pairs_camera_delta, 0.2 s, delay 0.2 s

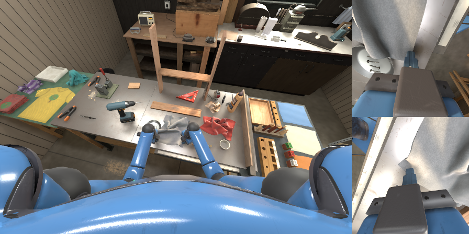R 61 194 895, -20 56 80, -50 -76 41, 0. L -159 181 905, 3 47 88, -23 86 -45, 0. Base. Head 0 58. Camera 968, 0 -53 -85

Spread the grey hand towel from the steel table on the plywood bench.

R: position x=+3 y=+4 z=+0 rotation rx=-0.4 ry=-5.4 rz=-8.8 grip=+1 | L: position x=+0 y=+2 z=+2 rotation rx=-0.3 ry=-0.1 rz=+0.1 grip=+1 | base forward=+0 left=+0 turn_left=+0.0
